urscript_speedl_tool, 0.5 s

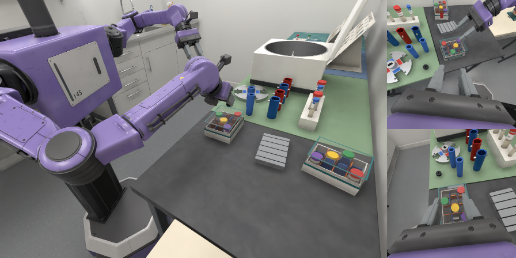R 87 333 599, 38 71 60, 84 0 -54, 50. L -1 247 799, 35 71 -61, -87 0 -50, 36. Camera 482, -4 61 79, 100 6 0

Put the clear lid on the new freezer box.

speedl(in_tool([-0.001, -0.001, -0.090, 0.00, 0.00, 0.00]), a=5) # right
rq_move(120) # right
speedl(in_tool([0.000, 0.000, 0.000, 0.00, 0.00, 0.00]), a=5) # left
rq_move(157) # left
